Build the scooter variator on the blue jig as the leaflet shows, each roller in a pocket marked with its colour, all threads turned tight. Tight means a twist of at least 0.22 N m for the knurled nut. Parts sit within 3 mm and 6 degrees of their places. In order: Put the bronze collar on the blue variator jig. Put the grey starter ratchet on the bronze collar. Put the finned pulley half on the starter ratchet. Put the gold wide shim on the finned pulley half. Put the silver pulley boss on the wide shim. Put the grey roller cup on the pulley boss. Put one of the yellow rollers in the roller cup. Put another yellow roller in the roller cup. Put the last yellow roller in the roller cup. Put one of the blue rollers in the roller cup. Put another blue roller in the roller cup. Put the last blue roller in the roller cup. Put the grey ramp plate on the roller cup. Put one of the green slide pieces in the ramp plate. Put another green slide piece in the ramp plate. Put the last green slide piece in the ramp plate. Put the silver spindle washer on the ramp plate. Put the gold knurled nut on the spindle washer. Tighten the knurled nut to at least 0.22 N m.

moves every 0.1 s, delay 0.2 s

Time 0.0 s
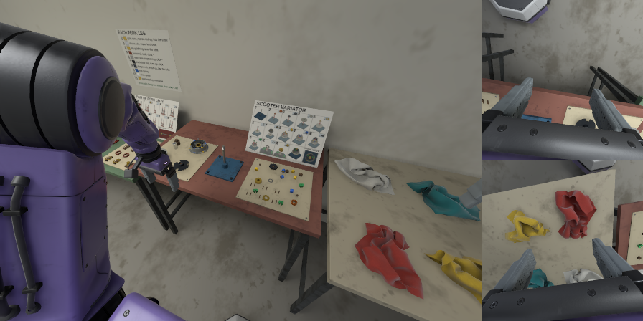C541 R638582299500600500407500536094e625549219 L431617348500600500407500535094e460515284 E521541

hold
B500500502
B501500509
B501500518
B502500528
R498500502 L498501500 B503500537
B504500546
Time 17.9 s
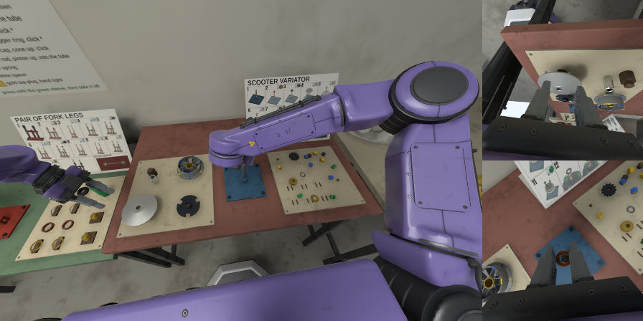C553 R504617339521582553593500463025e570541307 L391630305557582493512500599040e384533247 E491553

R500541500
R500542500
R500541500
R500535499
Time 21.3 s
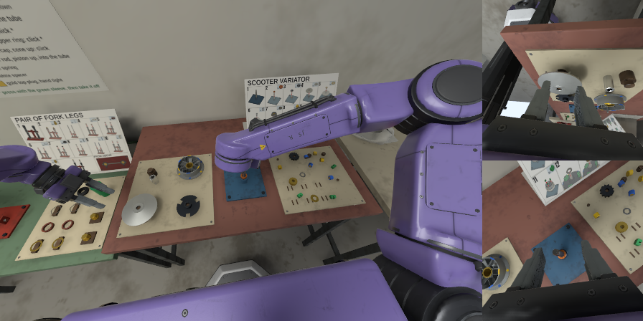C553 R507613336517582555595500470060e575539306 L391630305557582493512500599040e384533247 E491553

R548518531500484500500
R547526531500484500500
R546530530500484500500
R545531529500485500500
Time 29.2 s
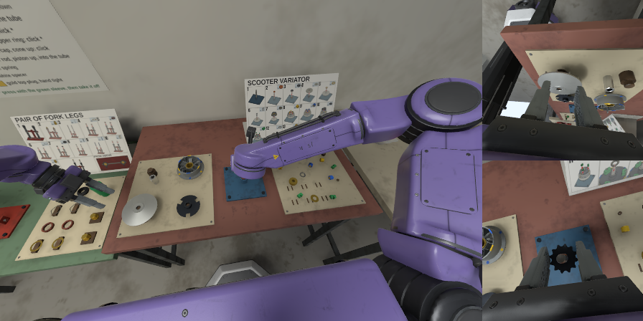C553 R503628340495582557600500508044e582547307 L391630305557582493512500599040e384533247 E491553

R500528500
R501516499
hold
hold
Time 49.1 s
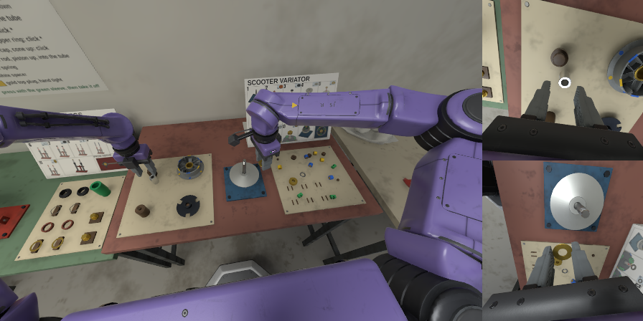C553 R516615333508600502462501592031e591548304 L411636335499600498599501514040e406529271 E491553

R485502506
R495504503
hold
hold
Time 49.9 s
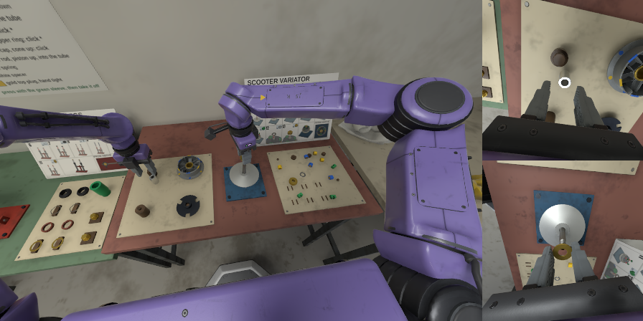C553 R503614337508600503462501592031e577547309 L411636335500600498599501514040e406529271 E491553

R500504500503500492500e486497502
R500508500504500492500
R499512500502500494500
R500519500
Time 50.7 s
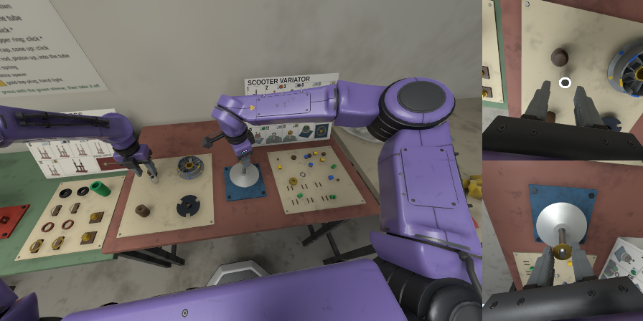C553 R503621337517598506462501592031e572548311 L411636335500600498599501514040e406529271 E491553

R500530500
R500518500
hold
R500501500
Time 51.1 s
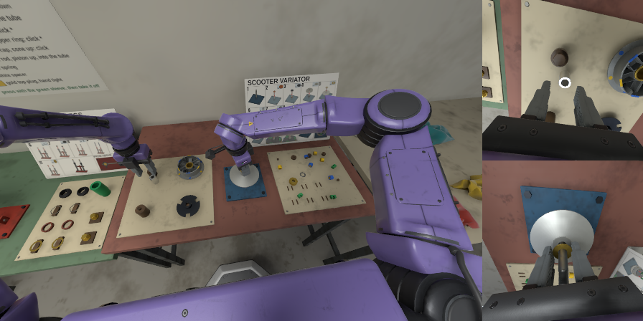C553 R503634337517598506462501592031e571555313 L411636335500600498599501514040e406529271 E491553

hold
hold
R500500500500500500510 L501507500501500500500
R500500500500500500507 L502514501502500500500
L502521501
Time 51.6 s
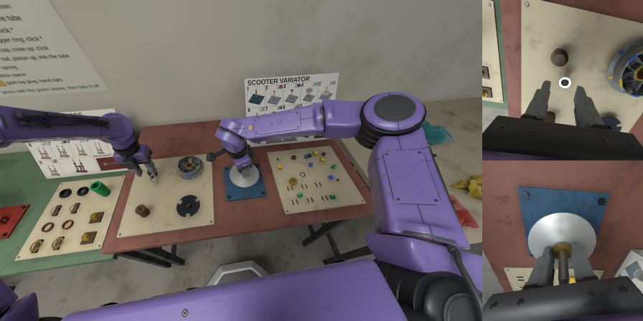C553 R503636337517598506462501592031e571556313 L411636335500600498599501514040e406529271 E491553

R500498500 L502523501
R500487500 L501521501501500500500
R500473500 L501517500
R500455500 L500511500
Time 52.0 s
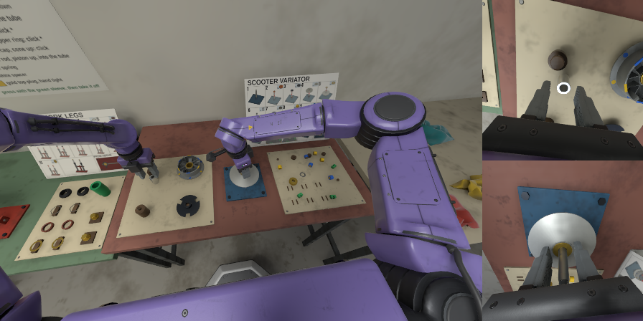C553 R503636337517598506462501592038e571556313 L411642335500600499599501514040e406531273 E491553

R501445499 L500506500501500500460
R508449501500501501500 L500502500
R518463504499503501490
R533486509499506502500
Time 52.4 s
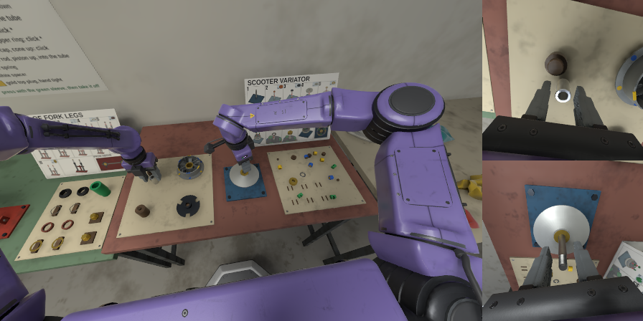C553 R503623337517598507461500592038e572549311 L412647336500600500599500514026e406533275 E491553

R545503513499508503500
R554515516499510503500
R558520517499510504500
R559521517499511504500
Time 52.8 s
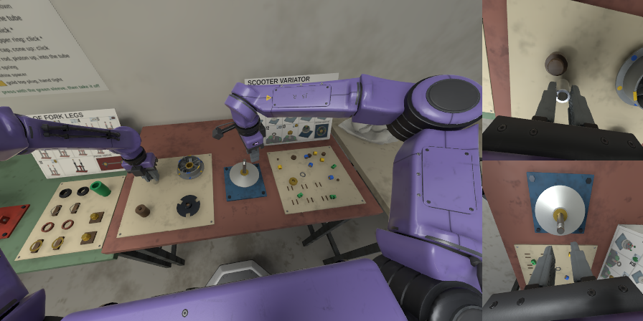C553 R512614339515599505467500594028e582546307 L412647336500600500599500514023e406533275 E491553

R559522517499511504500
R559521517499511504500
R559522517499510504500
R559521517499510504500
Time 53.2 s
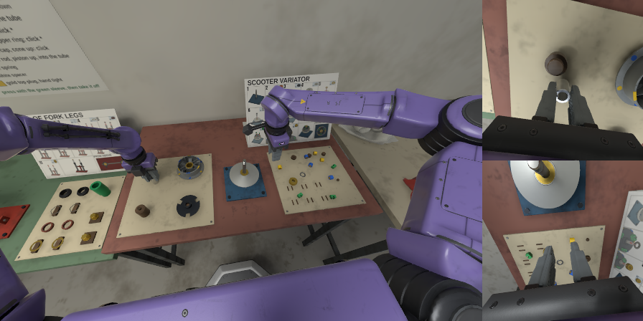C553 R533621345510599502479500598028e598552302 L411647336500600500599500514023e406533275 E491553

R558521517500510504500e529521480
R555520516500510503500
R550518515500509503500
R542515513500508503500
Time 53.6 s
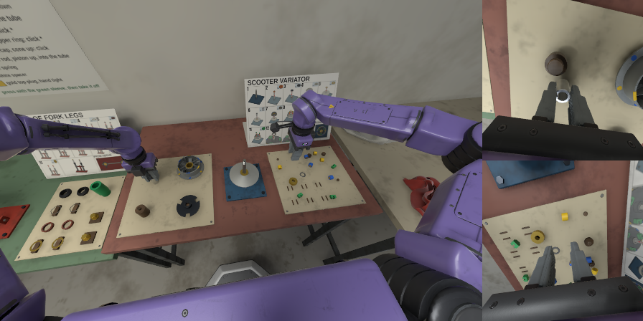C553 R553629352505600500491500600028e610558294 L411647336500600500599500514023e406533275 E491553

R534512510500507502500
R523509507
R515505504501503500500
R507502502
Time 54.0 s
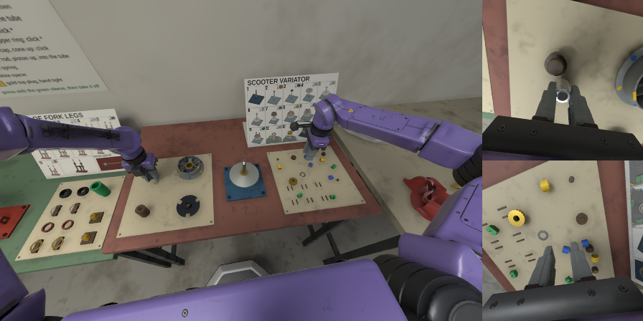C553 R569635356501600500502500600028e616563289 L411647336500600500599500514023e406533275 E491553

hold
R500500501500500500500
hold
hold
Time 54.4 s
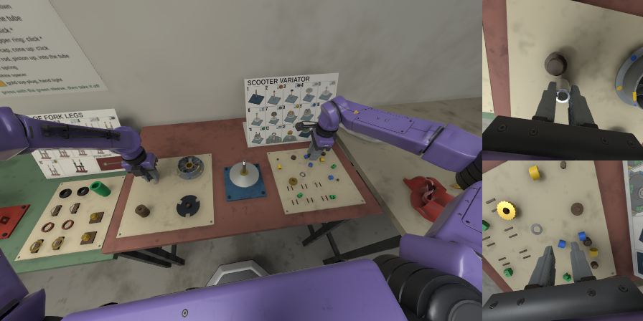C553 R573636357500600500504500600028e617564288 L412647336500600500599500514023e406533275 E491553

L500491500
L500480500
L500465500
R500499499 L503457499499501500500
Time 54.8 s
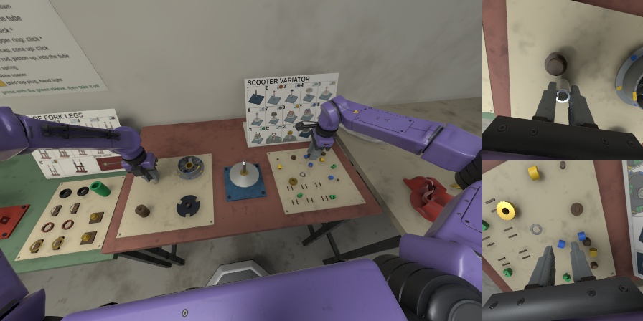C553 R573636358500600500504500600028e617564288 L412646335500600500599500514023e406533275 E491553

L515458500499505500500
L530465500499510500500
L546473501500515500500
L557478501500518500500e522488501
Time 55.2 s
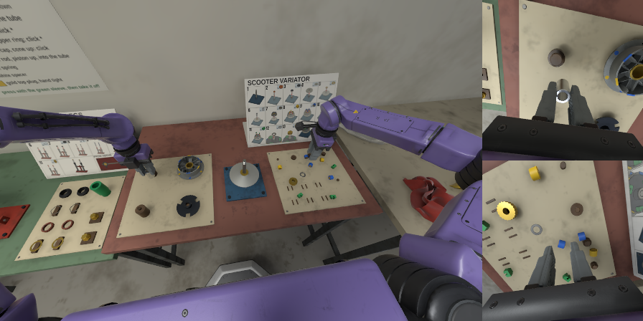C553 R573636358500600500504500600028e617564288 L413633336500600500599500512023e406527269 E491553

L562480501500520500500e524490504
L564481500500521500500e525492505
L564481500500521499500e524495506
L564481501500521499500
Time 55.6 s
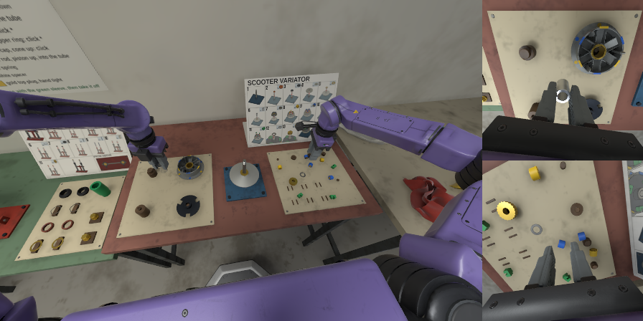C553 R573636357500600500504500600028e617564288 L431625336499600500600501492023e413523269 E491553

L564481501500521499500
L565481501500521499500
L565481501500521500500
L564481501500521500500
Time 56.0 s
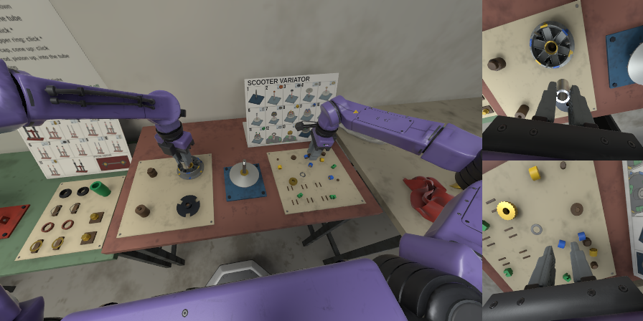C553 R573636357500600500504500600028e617564288 L453618336499600500594501467023e422521271 E491553

L564481500500521500500
L563482500500521499500
L560483500500520499500
L555484501500518499500
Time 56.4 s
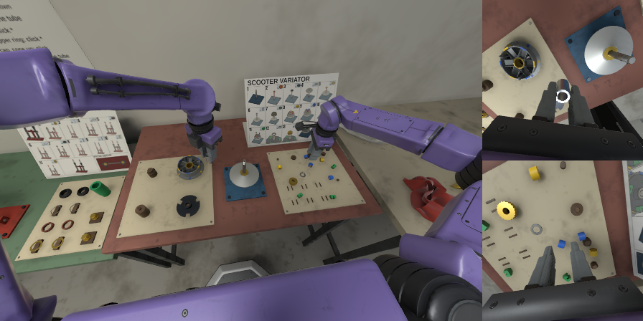C553 R573636357500600500504500600028e617564288 L476612337499600500583501444023e431522274 E491553

L546486500500515499500
L537489500500512500500e517512510
L525492500500509500500
L516495500
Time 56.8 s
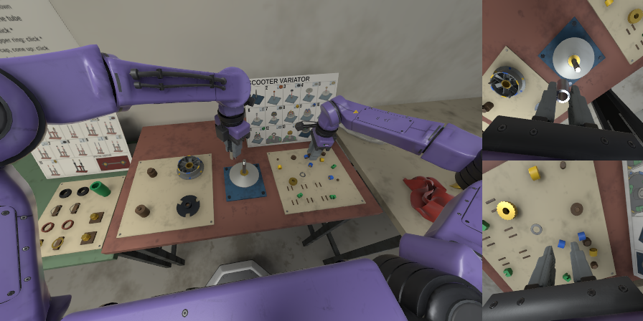C553 R573636357500600500504500600028e617564288 L496606337500600500568500427023e441525278 E491553

L508497501500503499500
hold
hold
hold
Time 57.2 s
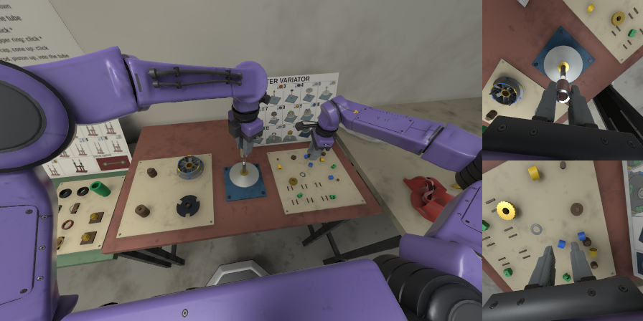C553 R573636357500600500504500600028e617564288 L503604337500600500562500421023e445528280 E491553

L499503500
L499507500e496504505
L499513500e494509508
L500517500e494510509
L499519500e497509507
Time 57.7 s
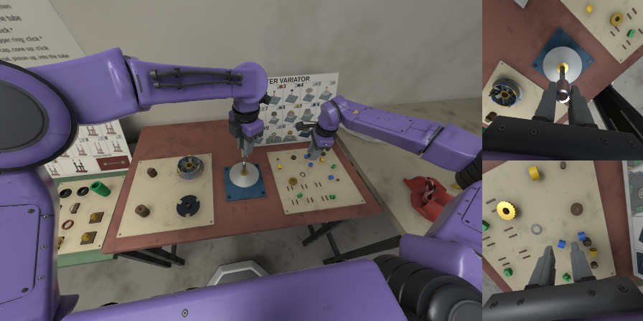C553 R573636357500600500504500600028e617564288 L503605337500600500561500421023e444528281 E491553

L499519500e500506505
L500523499e502508506
L500529499e503510507
L500536500e503513509
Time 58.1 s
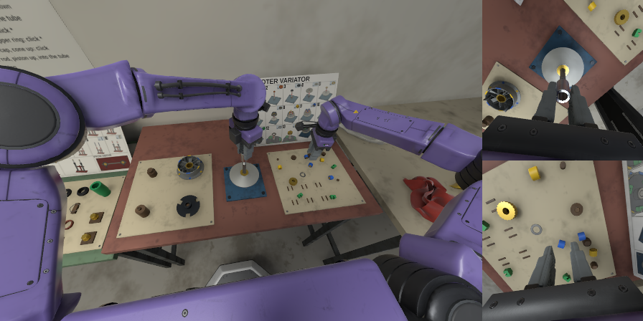C553 R573636357500600500504500600028e617564288 L503611337500600500561500421023e443532283 E491553

L499539500e500518512
L499535500e497520513
L500528500e496518511
L500516500e498510506
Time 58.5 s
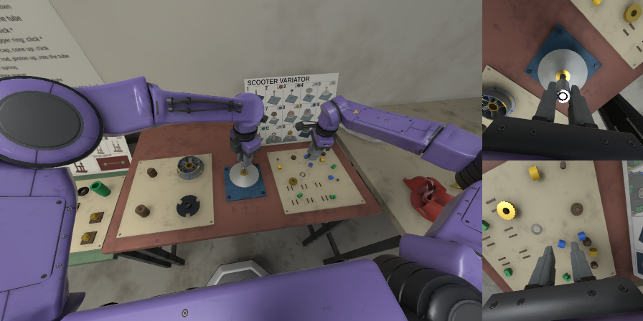C553 R573636357500600500504500600028e617564288 L503622337500600499561500421023e444536287 E491553

Le500503502
hold
hold
L500500500500500501511
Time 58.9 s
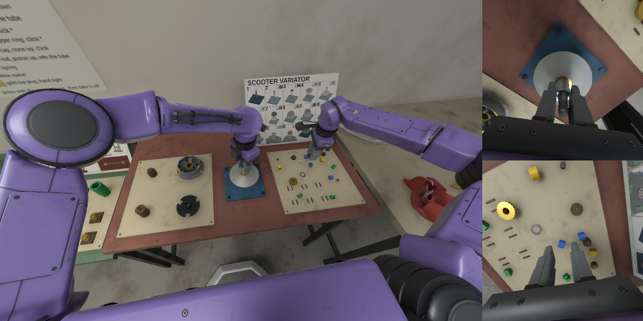C553 R573636357500600500504500600028e617564288 L503630337500600500561500421023e443541289 E491553

hold
hold
hold
L499498499
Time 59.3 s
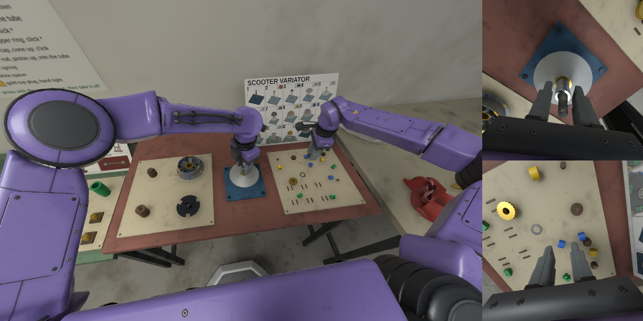C553 R573637357500600500504500600028e617564288 L503630337500600500561500421034e443541289 E491553

L499488499
L499476500
L499460500
L496452500
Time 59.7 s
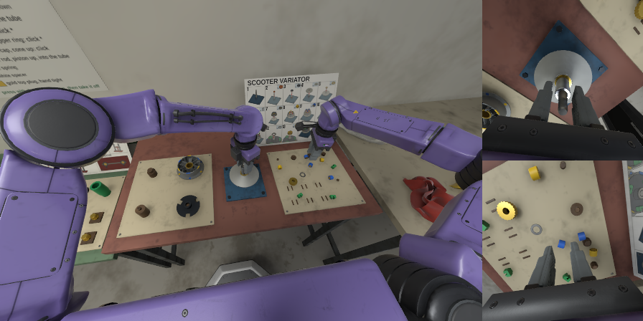C553 R573637357500600500504500600028e617564288 L503628337499600500561500421034e443540289 E491553

L481462502
L465481503500499500484
L450503505
L445516506
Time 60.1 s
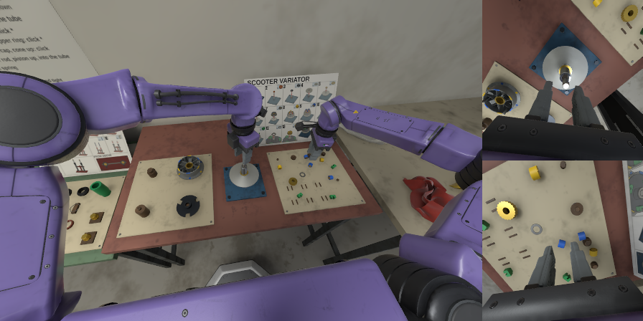C553 R573637358500600500504500600028e617564288 L499614337499600500561501421034e440534286 E491553

L444524506
L446528505e458515501
L447529505e456520501
L447529505e458522500
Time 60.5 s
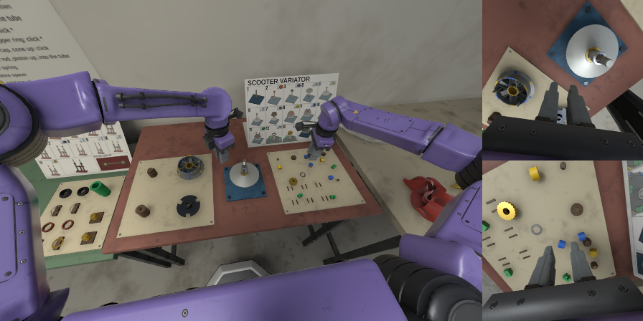C553 R573636357500600500504500600028e617564288 L481619339500600500562500421018e427533284 E491553

L450527506
L456524504500499500500
L464519504e476514496
L472515502e477516497
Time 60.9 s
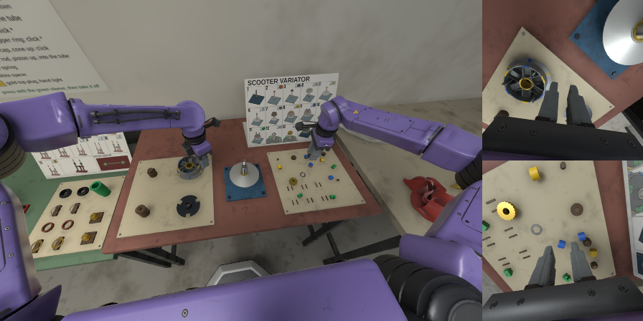C553 R573636357500600500504500600028e617564288 L463629341500600500562500421018e413540284 E491553

L480511502e483514498
L487507501e490508498
L493503501e496503499
Le498502500
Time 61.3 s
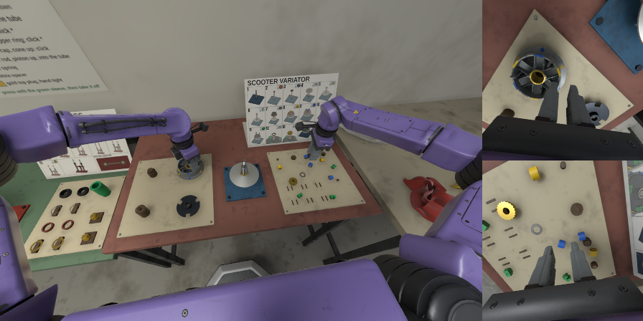C553 R573636357500600500504500600028e617564288 L453635342500600500562500422018e405545283 E491553

hold
hold
hold
L499500500500497500500
L497500501500494500500
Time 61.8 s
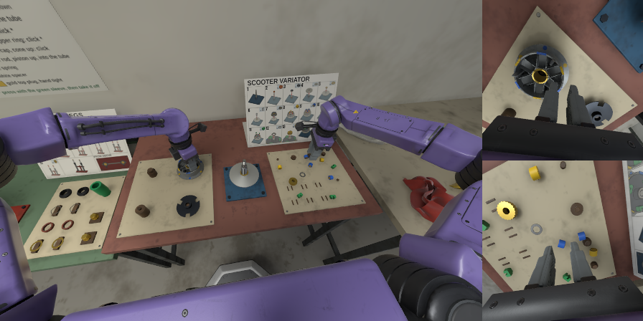C553 R573636357500600500504500600028e617564288 L452635342500600500562500422018e403546282 E491553

L493500503500488500500
L490500504500484500500
L487500505500480500500
L486500506501478500500
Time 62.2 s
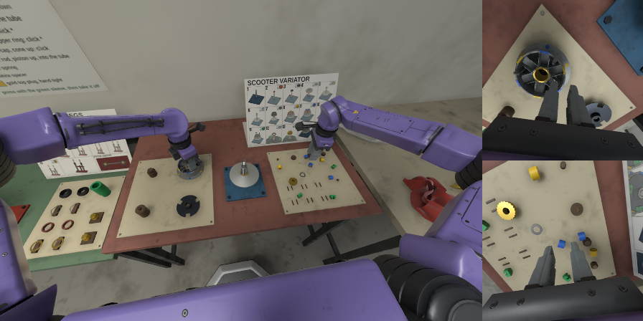C553 R573636357500600500504500600028e617564288 L451635343500600500567500426018e403546282 E491553

L486500506501477500500
L486500506500476500500
L486500505500477500500
L486500506500477500500
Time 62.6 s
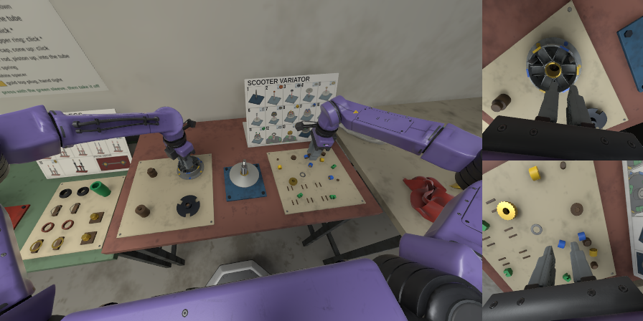C553 R573636357500600500504500600028e617564288 L447635345500600501584500446018e403544281 E491553

L486500506500477500500
L487500506500477500500
L486501505500477500500
L487500505500477500500
